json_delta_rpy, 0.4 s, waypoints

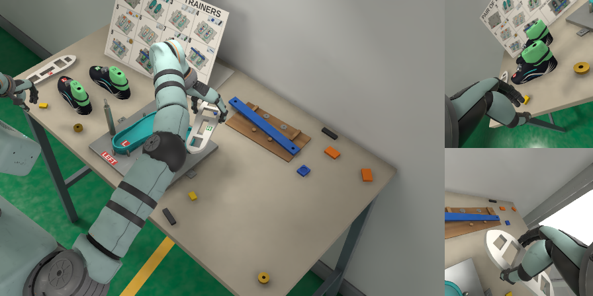R 648 -131 195, 0 -1 -100, 30 -95 1, 59, tips 13 4 104, 17 76 105, 3 76 105. L 447 390 73, 0 0 -100, -95 -30 0, 21, tips 13 -22 104, 17 -56 105, 3 -56 105. Base. Camera -91 -722 1195, 51 38 -77, 60 -80 1

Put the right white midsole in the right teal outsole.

{"right": {"position": {"x": 0.4, "y": 1.3, "z": 0.0}, "rotation": {"roll": -0.3, "pitch": 0.0, "yaw": 0.0}, "grip": 0.55, "thumb": {"thumb_x": -0.1, "thumb_y": 15.1, "thumb_z": -0.9}, "index": {"index_x": 0.2, "index_y": -9.6, "index_z": 0.2}, "middle": {"middle_x": 0.2, "middle_y": -5.5, "middle_z": -0.8}}, "left": {"position": {"x": 0.3, "y": 1.2, "z": -0.7}, "rotation": {"roll": -0.1, "pitch": -0.3, "yaw": 0.5}, "thumb": {"thumb_x": 0.1, "thumb_y": -0.1, "thumb_z": -0.3}, "index": {"index_x": 0.0, "index_y": -0.1, "index_z": 0.0}, "middle": {"middle_x": 0.0, "middle_y": -0.1, "middle_z": 0.0}}, "base": {"forward": 8.9, "left": 122.3, "turn_left": -8.0}}
